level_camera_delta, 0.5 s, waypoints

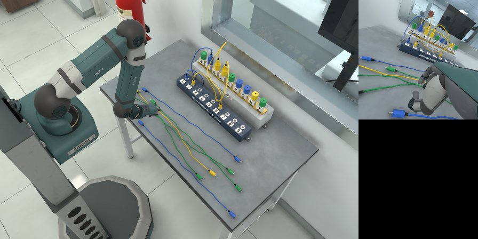R -158 1265 894, -6 97 25, 94 -3 34, 12, tips 17 28 106, 17 67 108, 6 43 74. Base. Camera 2125, -1 82 57, 100 1 0

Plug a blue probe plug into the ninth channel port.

R465537479491487500499t500500500i501500500m500500500 B500500500
